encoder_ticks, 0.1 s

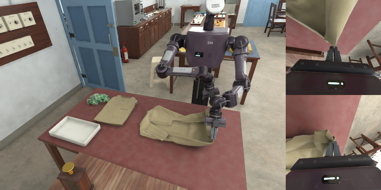R joints 60 11 -89 109 -65 -47 164, 336 139 149, 28 40 -87, -17 91 37, 3. L joints 36 13 -21 74 -47 -76 75, 663 163 150, 44 8 -89, -18 98 0, 3. Torso joints 821. Base. Camera 1441 126 932, -74 -38 -55, -42 91 -7
2729,2168,1037,3291,1303,1517,3914,3,2453,2191,1811,2895,1512,1187,2897,3,821,0,0,2048

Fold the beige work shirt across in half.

2729,2170,1037,3293,1304,1516,3913,0,2453,2191,1810,2895,1513,1186,2897,2,821,0,1,2048
